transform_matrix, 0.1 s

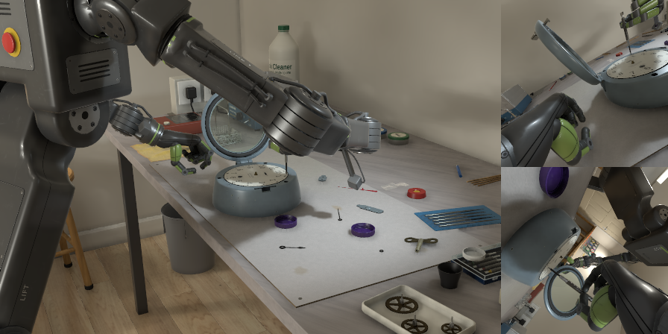R 461 -210 155, 58 81 -8, -81 58 -10, 0, tips 18 36 107, 19 52 108, 7 45 63, -10 43 56, -22 42 51. L 449 44 25, 16 -34 -93, -83 47 -31, 3, tips 17 -34 107, 18 -60 107, 6 -43 74, -10 -40 66, -21 -39 59. Base. Camera -638 -989 554, 74 59 -33, 61 -79 -4
right matrix: 0.031 -0.811 0.585 0.461 -0.125 0.577 0.807 -0.210 -0.992 -0.098 -0.083 0.155; gripper: 0.000; thumb: 0.018 0.036 0.107; index: 0.019 0.052 0.108; middle: 0.007 0.045 0.063; ring: -0.010 0.043 0.056; little: -0.022 0.042 0.051
left matrix: -0.541 -0.826 0.156 0.449 -0.815 0.470 -0.339 0.044 0.206 -0.311 -0.928 0.025; gripper: 0.003; thumb: 0.017 -0.034 0.107; index: 0.018 -0.060 0.107; middle: 0.006 -0.043 0.074; ring: -0.010 -0.040 0.066; little: -0.021 -0.039 0.059
base: 0.000 0.000 0.000

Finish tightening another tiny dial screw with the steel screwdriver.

right matrix: 0.032 -0.810 0.585 0.459 -0.125 0.578 0.807 -0.209 -0.992 -0.099 -0.083 0.153; thumb: 0.019 0.048 0.101; index: 0.023 0.036 0.094; middle: 0.007 0.046 0.063; ring: -0.011 0.042 0.056; little: -0.021 0.041 0.052
left matrix: -0.541 -0.827 0.156 0.448 -0.815 0.470 -0.339 0.044 0.207 -0.310 -0.928 0.025; middle: 0.006 -0.043 0.073
